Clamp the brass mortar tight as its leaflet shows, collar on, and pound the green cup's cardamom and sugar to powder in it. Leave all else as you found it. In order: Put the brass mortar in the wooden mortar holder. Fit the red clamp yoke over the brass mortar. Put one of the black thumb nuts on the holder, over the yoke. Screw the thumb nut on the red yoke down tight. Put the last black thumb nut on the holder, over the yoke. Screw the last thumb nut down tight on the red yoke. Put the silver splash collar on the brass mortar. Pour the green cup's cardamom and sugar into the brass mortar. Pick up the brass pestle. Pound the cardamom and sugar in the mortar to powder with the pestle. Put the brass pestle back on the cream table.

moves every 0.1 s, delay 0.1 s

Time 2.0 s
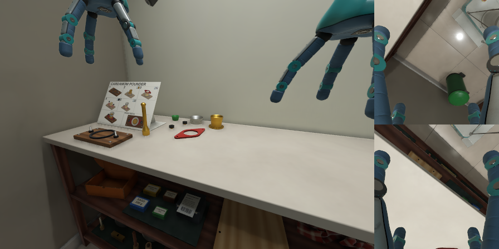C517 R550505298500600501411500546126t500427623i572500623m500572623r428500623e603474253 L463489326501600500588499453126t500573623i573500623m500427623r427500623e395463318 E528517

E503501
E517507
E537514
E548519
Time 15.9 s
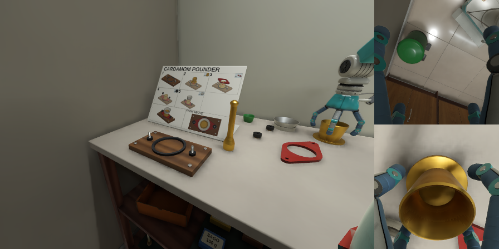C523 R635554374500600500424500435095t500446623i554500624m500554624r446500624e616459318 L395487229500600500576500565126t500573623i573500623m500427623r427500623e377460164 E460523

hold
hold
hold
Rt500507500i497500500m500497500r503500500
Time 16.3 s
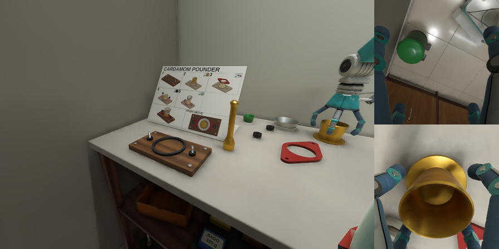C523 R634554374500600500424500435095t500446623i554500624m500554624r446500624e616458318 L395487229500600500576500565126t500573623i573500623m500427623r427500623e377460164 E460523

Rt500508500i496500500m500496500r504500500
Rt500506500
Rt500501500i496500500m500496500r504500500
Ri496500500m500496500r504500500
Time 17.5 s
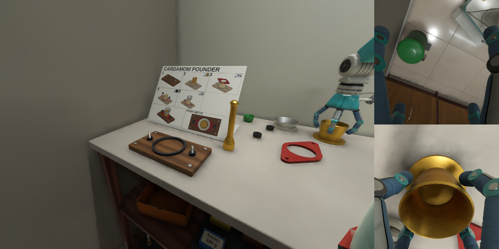C523 R634554374500600500424500435072t500457623i542500624m500542624r458500624e616459318 L395487229500600500576500565126t500573623i573500623m500427623r427500623e377460164 E460523

Rt500500499i500500499m500495500r505500500
Rt500501499i498500499m500498499r502500499 L500499499
Rt500515496i478500494m500479494r521500494
Rt500529491i460500484m500462484r538500484
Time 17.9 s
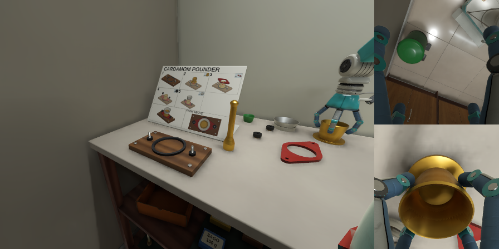C523 R634554374500600500424500435068t500458623i541500623m500539624r461500624e616459318 L395487229500600500576500565126t500573623i573500623m500427623r427500623e377460163 E460523

Rt500537484i451500473m500453473r547500473
R501496500t500536485r546500474
R501488500m500455474
R501477500
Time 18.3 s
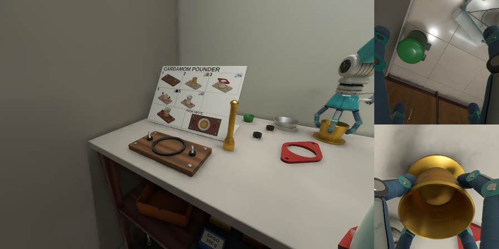C523 R634554374500600500424500434062t500461622i539500623m500536623r464500623e616459318 L395487229500600500576500565126t500573623i573500623m500427623r427500623e377460163 E460523

R500460500
R499444499
R499436500
R497436499
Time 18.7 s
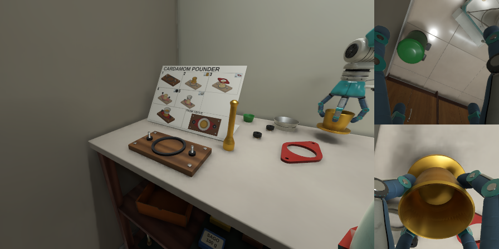C523 R634540374500600500424500435062t500461622i539500623m500536623r464500623e618452312 L395487229500600500576500565126t500573623i573500623m500427623r427500623e377460163 E460523

R488439498500498500500e507486480
R477444496500497500500
R462456494500495500500
R450470492500493500500
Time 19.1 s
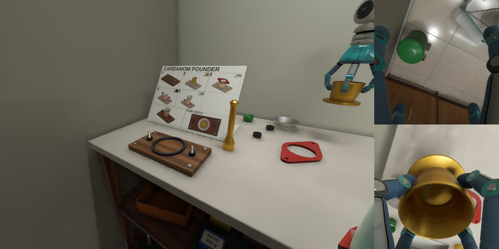C523 R629515373500600500426500433062t500461622i539500623m500536623r464500623e621445303 L395487229500600500576500565126t500573623i573500623m500427623r427500623e377460163 E460523

R443483492500492501500
R441491491500492501500 L500499499
R440494490500491501500i452499473m501455474r544499474
R440494490500491501500i452499473m501455474r544499474
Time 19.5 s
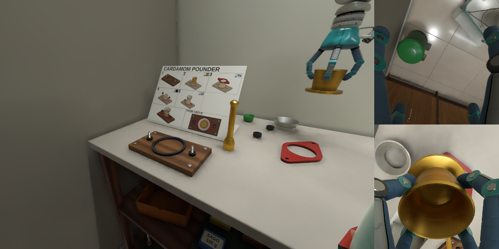C523 R609508370500600500433500426062t500460622i539500623m500536623r464500623e621442300 L395487229500600500576500565126t500573623i573500623m500427623r427500623e377460163 E460523

R441494490500492500500i452499473m502455474r544499474
R441494491500492500500i452499473m502455474r544499475
R441493490499491501500i452499473m502455474r544499475
R441493490499491501500i452499473m502455474r544499474
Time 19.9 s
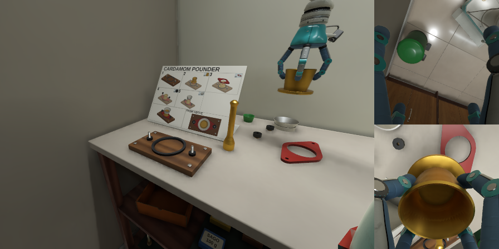C523 R580507365501600500444501417062t500460622i539500623m500536623r464500623e619444305 L396487229500600500576500565126t500573623i573500623m500427623r427500623e377460163 E460523

R441493490500492500500i452499473m502455474r544498474
R441493490500492500500i452498473m502455474r544498474
R441494490500491500500i452498473m502455474r544498475
R441494490500491501500i452498473m502455474r544498475
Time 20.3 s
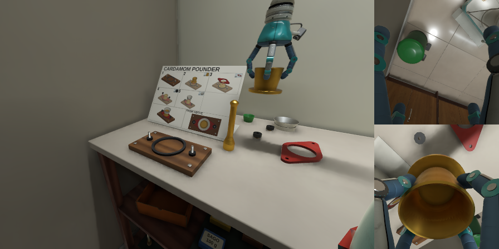C523 R554506361501600500455500410062t500460622i539500623m500536623r464500623e612451318 L395487229500600500576500565126t500573623i573500623m500427623r427500623e377460163 E460523

R442493490500492501500i452498473m502455474r544498475
R442493490500492500500i452498473m502455474r544498474e458516533
R441493490501492500500i452498473m502455474r544498474e453513530
R441493490501492500500i452498473m503455474r544498475e450513526
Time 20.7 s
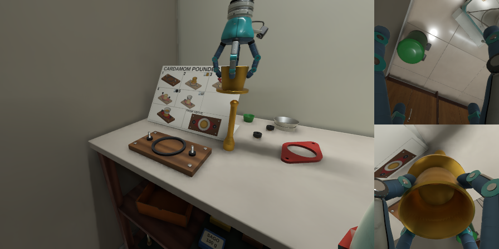C523 R528505357500600500467500405062t500460622i539500623m500536623r464500623e596460334 L395487229500600500576500565126t500573623i573500623m500427623r427500623e377460163 E460523

R442494490500491501500i452498473m503455474r544498475e448510521
R443497490500491500500i452498473m503456474r544498475e447508516
R446507490500492500500i452498473m503456474r544498475e450510511
R452520491500493500500i452498473m503456474r544498475e456514507
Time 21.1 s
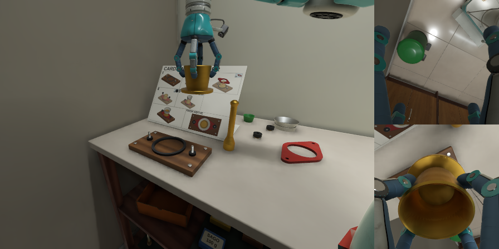C523 R502505352500600500480500402062t500461622i539500623m500536623r464500623e572465343 L395487229500600500576500565126t500573623i573500623m500427623r427500623e377460163 E460523

R467536493500495500500i452498473m503456474r544498475
R482547495501497501500i452498473m503456475r544498475
R494550497i452498473m503456475r544498475
R500544498i452498473m503456475r544498475
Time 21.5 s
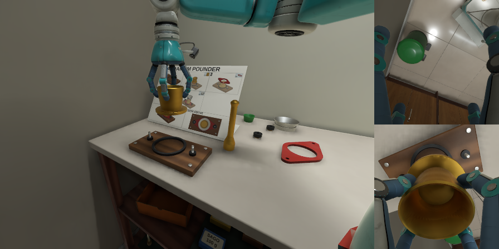C523 R486521350501600500488500401062t500461622i539500623m500536623r464500623e558474345 L395487229500600500576500565126t500573623i573500623m500427623r427500623e377460163 E460523

R502532499i452498473m503456475r544498475
R502519498t500536484i451498472m503456474r544498475
R501505499i451498472m503456474r544498475
R501498499i451498472m503456474r544497475
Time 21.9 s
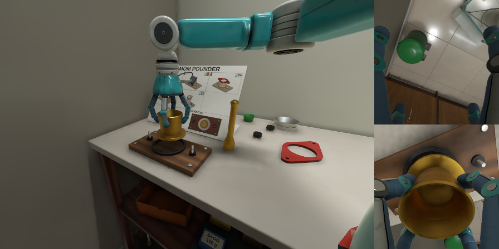C523 R486537350500600500488500401062t500460622i539500623m500536623r464500623e558482345 L395487229500600500576500565126t500573623i573500623m500427623r427500623e377460163 E460523

Ri451498472m503456474r544497475
Ri451498473m503456475r544497476
Rt500535485i451498473m503456475r544497476
Ri451497473m503456475r544497476
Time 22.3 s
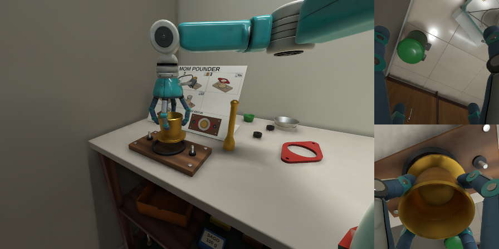C523 R486539350500600500488500401062t500461622i539500623m500536623r464500623e558483345 L395487229500600500576500565126t500573623i573500623m500427623r427500623e377460163 E460523

Rt500536485i451497472m503456475r544497476
Rt500536484i451497472m503456475r544497475
R501494498i451497472m503456475r544497476
Ri451497472m503456475r544497476
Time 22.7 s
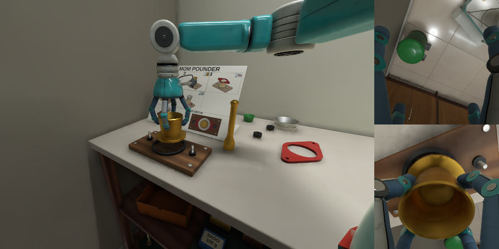C523 R486539350500600500488500401062t500461622i539500623m500536623r464500623e558483345 L395487229500600500576500565126t500573623i573500623m500427623r427500623e377460163 E460523

Rt500535485i451497472m504456475r544497476
Ri451497472m504456475r543497476
Rt500536485i451497472m504456475r543497476
Rt500536484i451497472m504456475r543497476
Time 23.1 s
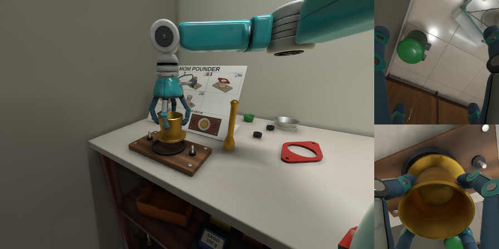C523 R486539349500600500488500401062t500461622i539500623m500536623r464500623e558483345 L395487229500600500576500565126t500573623i573500623m500427623r427500623e377460163 E460523

R498497499i451497472m504456475r543497476
R494502501t500535485i451497472m504456475r543497476
R493508502i451497472m504456475r543497476
R496513500i451497471m504456475r543497476
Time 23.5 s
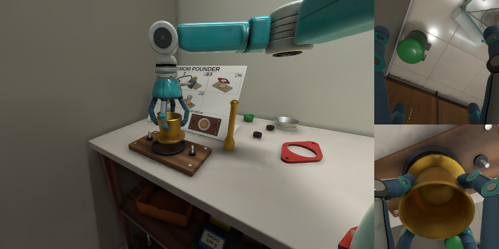C523 R484540350500600500488500401062t500461622i539500623m500536623r464500623e557483345 L395487229500600500576500565126t500573623i573500623m500427623r427500623e377460163 E460523

R499513499t500536484i451497471m504456475r543497476
R500508499i451497471m504457475r543497476
R500504499t500536485i451497472m504457475r543497476
R500504499t500535485i451497472m504457475r543497476
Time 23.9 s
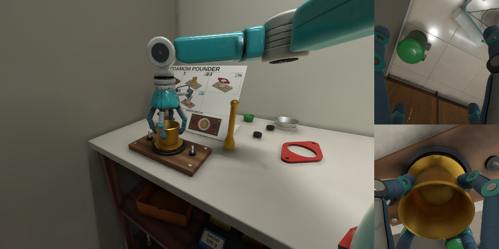C523 R483546350500600500488500401062t500461622i539500623m500536623r464500623e555487344 L395487229500600500576500565126t500573623i573500623m500427623r427500623e377460163 E460523

R501502499i451497472m504457476r543497477
Rt500536484i451497473m504457476r543497477
Ri451497471m504457476r543497477
Rt500535485i450497471m504457476r543497477
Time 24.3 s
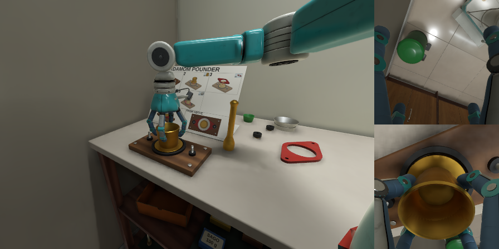C523 R483549351500600501488501401062t500461622i539500623m500536623r464500623e555488345 L395487229500600500576500565126t500573623i573500623m500427623r427500623e377460163 E460523

Ri451497471m504457476r543497477
R501499499i451497472m504457476r543496477
R501498499i451497472m504457476r543496477
R501497499i451497471m504457476r543496477
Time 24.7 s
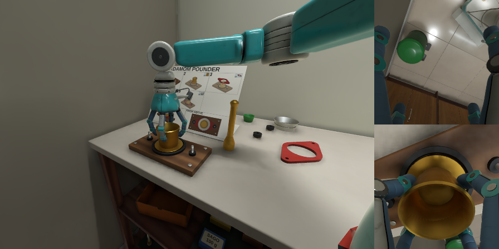C523 R483549351500600500488500401062t500461622i539500623m500536623r464500623e555488345 L395487229500600500576500565126t500573623i573500623m500427623r427500623e377460163 E460523

Ri451497471m504457476r543496477
Ri451497472m504457476r543496477
Ri451497472m505457476r542496477
Ri451497472m505457476r542496477
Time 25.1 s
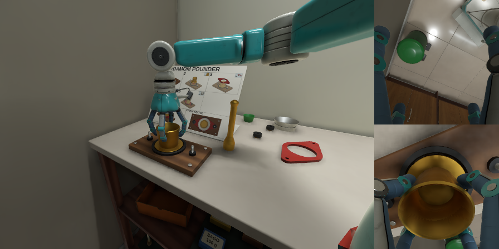C523 R483548350500600500488500401062t500461622i539500623m500536623r464500623e555488344 L395487229500600500576500565126t500573623i573500623m500427623r427500623e377460163 E460523

R501497499i451497472m505457476r542496477
R502497498i451497472m505457476r542496477
R503497499i451497471m505457476r542496477
R503497501i451497471m505457476r542496477
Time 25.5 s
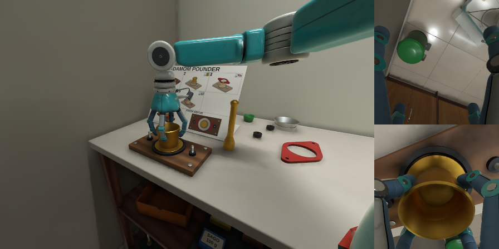C523 R483548350500600500488500401062t500461622i539500623m500536623r464500623e555488344 L395487229500600500576500565126t500573623i573500623m500427623r427500623e377460163 E460523

R501497502i451496471m505457476r542496477
R500497502i451496471m505457476r542496477
R498497501i451496472m505457476r542496477
R497497501t500536485i452496473m505457477r542496478
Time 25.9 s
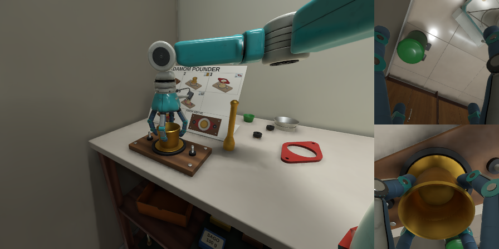C523 R483548351500600500488500401062t500461622i539500623m500536623r464500623e555488345 L395487229500600500576500565126t500573623i573500623m500427623r427500623e377460163 E460523

R497497499i452496473m505457476r542496477
R498497498t500536484i452496474m505457476r542496478e499498500
R498497496t500535485i452496473m505457477r542496478e500498500
R500497496i451496472m505458476r542496478e501499500
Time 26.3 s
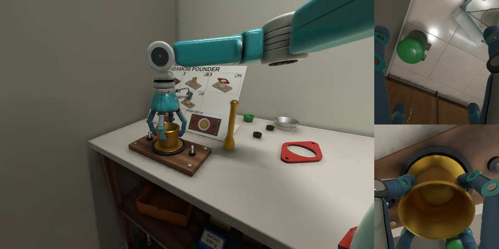C523 R483549351500600500488500401062t500461622i539500623m500536623r464500623e554488344 L395487229500600500576500565126t500573623i573500623m500427623r427500623e377460163 E460523

R501497497i451496472m505458477r542496478e502500500
R503497498i451496471m505458477r542496478e503500500
Ri451496471m505458477r542496478e502500500
R500497500i451496472m505458477r542496478
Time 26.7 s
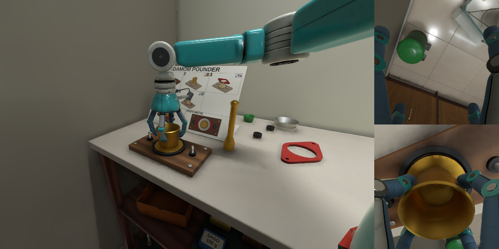C523 R483549350500600501488500401062t500461622i539500623m500536623r464500623e556488344 L395488229500600500576500565126t500573623i573500623m500427623r427500623e377460163 E460523

R499497500i451496471m505458477r542496478
Ri452496473m505458477r541496478
Ri452496473m505458477r541496478
Ri451496472m506458477r541495478
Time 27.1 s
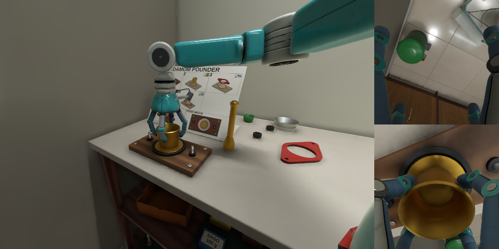C523 R483549350500600500488500401062t500461622i539500623m500536623r464500623e555488344 L395488229500600500576500565126t500573623i573500623m500427623r427500623e377461163 E460523

Ri451496472m506458477r541495478
Ri451496472m506458477r541495478
R500499500i451496472m506458477r541495478
R500500500i451496472m506458477r541495478
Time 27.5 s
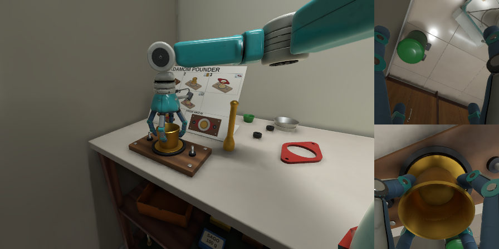C523 R483549350500600500488500401062t500461622i539500623m500536623r464500623e555488344 L395488229500600500576500565126t500573623i573500623m500427623r427500623e377461163 E460523

Ri452496473m506458477r541495479
Ri451496472m506458477r541495478
Ri451496472m506458477r541495479
Ri451496472m506458477r541495479
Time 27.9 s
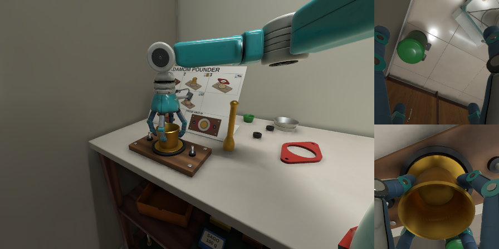C523 R483549351500600500488500401062t500461622i539500623m500536623r464500623e555488345 L395488229500600500576500565126t500573623i573500623m500427623r427500623e377461163 E460523

R501496499i451496472m506458477r541495479
R501490499i451496472m506458477r541495479
R500481500i451496472m506458477r541495479
R499473500i452496472m506458477r541495478
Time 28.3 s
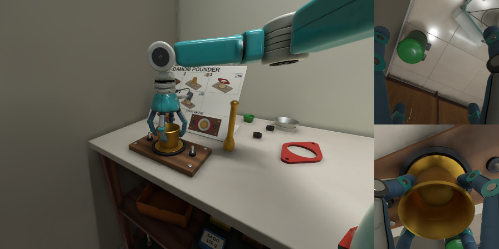C523 R483549350501600500488500401062t500461622i539500623m500536623r464500623e555488344 L395488229500600500576500565126t500573623i573500623m500427623r427500623e377460163 E460523

R500472499i452495472m506458477r541495478
R500477498i451495472m506458477r541495479
R500483499500500500500i451495472m506458477r541495479e500491501
R500489499i451495472m506458477r541495479e499493501
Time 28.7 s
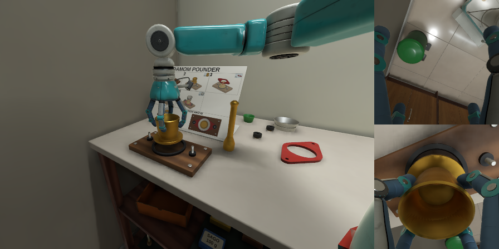C523 R483541350500600500488500401062t500461622i539500623m500536623r464500623e555484345 L395487229500600500576500565126t500573623i573500623m500427623r427500623e377460163 E460523

Ri451495472m506458477r541495479e501498500
Ri452495472m506459477r541495479
Ri451495472m506459477r540495479
Ri451495472m506459477r540495479
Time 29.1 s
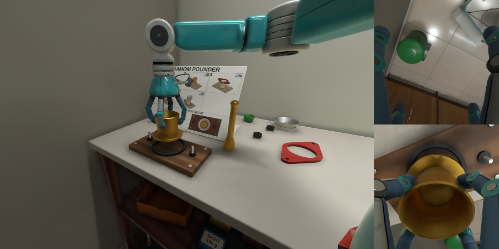C523 R483538350500600500488500401062t500461622i539500623m500536623r464500623e555483345 L395487229500600500576500565126t500573623i573500623m500427623r427500623e377460163 E460523

Ri451495472m507459477r540495479
R501495499i451495472m507459477r540495479
Ri451495472m507459477r540495479
Ri451495472m507459477r540494479
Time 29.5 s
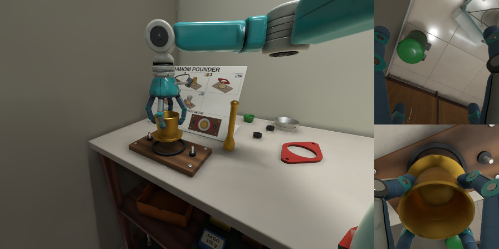C523 R483538350500600500488500401062t500461622i539500623m500536623r464500623e555483345 L395488229500600500576500565126t500573623i573500623m500427623r427500623e377460163 E460523

R501496499i451495472m507459477r540494479
Ri451495472m507459478r540494479
Ri451495472m507459478r540494479
Ri451495472m507459478r540494480
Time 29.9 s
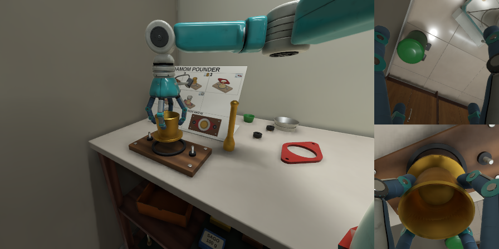C523 R483539350500600500488500401062t500461622i539500623m500536623r464500623e555483345 L395488229500600500576500565126t500573623i573500623m500427623r427500623e377460163 E460523

Ri451495472m507459478r540494480
R500501497i451495472m507459478r540494480
R500508495i451495472m507459478r540494480
R501513495i451495472m507459478r540494480
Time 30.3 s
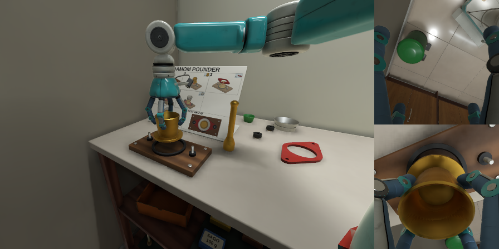C523 R483540350500600500488500401062t500461622i539500623m500536623r464500623e555484345 L395488229500600500576500565126t500573623i573500623m500427623r427500623e377460163 E460523

R501513497i451495472m507459478r540494480
R500509499i451495472m507459478r540494480
R500506499i451495472m507459478r540494480
R501504499i451495472m507459478r540494480
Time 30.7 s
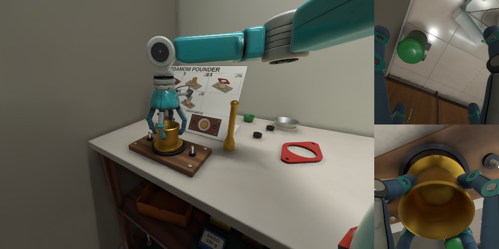C523 R483546349500600500488500401062t500461622i539500623m500536623r464500623e555487344 L395488229500600500576500565126t500573623i573500623m500427623r427500623e377460163 E460523

R501504497i451495472m507459478r540494480
R500501496i451495472m507459478r540494480
Ri451495472m507460478r539494480
Ri451495471m507460478r539494480
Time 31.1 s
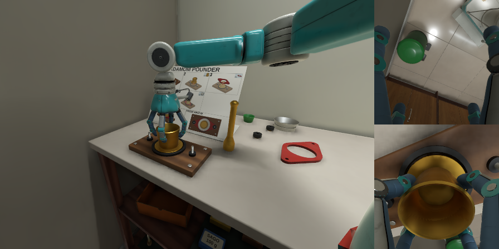C523 R483549350500600501488501401062t500460622i539500623m500536623r464500623e555488344 L395488229500600500576500565126t500573623i573500623m500427623r427500623e377461163 E460523

Ri451495471m507460478r539494480
Ri451495471m508460478r539494480
R500499496i451495472m508460479r539494480
R500498496i451495472m508460479r539494480
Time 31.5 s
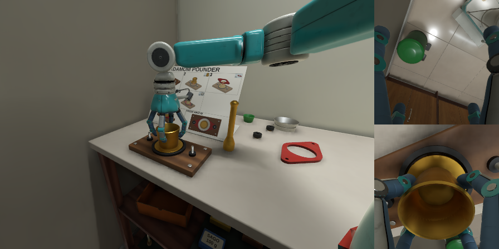C523 R483549350500600501488501401062t500460622i539500623m500536622r464500623e555488344 L395488229500600500576500565126t500573623i573500623m500427623r427500623e377461163 E460523

R500497496i451494472m508460479r539494480
Ri451494472m508460479r539493481
Ri451494472m508460479r539493481
Ri451494472m508460479r539493480
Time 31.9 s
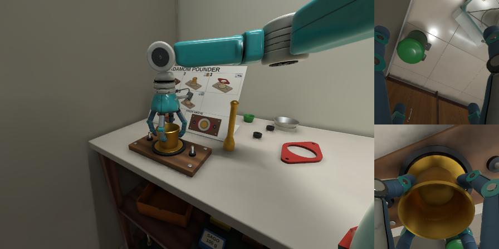C523 R483549350500600501488501401062t500460622i539500623m500536623r464500623e555488344 L395488229500600500576500565126t500573623i573500623m500427623r427500623e377460163 E460523

R501497496i451494472m508460479r539493481
R502497495i451494472m508460479r539493481
R503497495i451494471m508460479r539493480e501497501
R503498496i451494471m508460479r539493481e500497501
